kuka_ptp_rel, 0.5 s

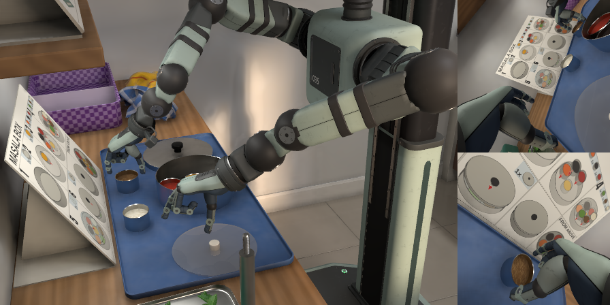R joints 114 -3 39 78 57 1 11, 601 -105 56, -4 -10 -99, 92 -39 0, 47, tips 12 -2 104, 13 80 106, 5 37 62, -8 34 55. L joints 135 61 28 121 14 22 -77, 532 252 116, 34 3 -94, -84 45 -29, 48, tips 13 2 105, 13 -80 106, 5 -37 62, -8 -34 55. Torso joints 642. Base. Camera 690 1056 655, -26 -86 -44, -95 31 -4

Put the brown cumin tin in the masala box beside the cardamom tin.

R: PTP_REL {A1 -1.87, A2 -0.39, A3 -0.80, A4 -0.86, A5 -0.85, A6 1.04, A7 0.31}
R: GRIP(20.6)
R: SET_thumb({thumb_x 0.4, thumb_y 13.6, thumb_z 0.1})
R: SET_index({index_x 0.5, index_y -13.1, index_z 0.0})
R: SET_middle({middle_x 0.0, middle_y 0.0, middle_z -2.1})
R: SET_ring({ring_x 0.0, ring_y -0.1, ring_z -1.8})
L: GRIP(47.3)
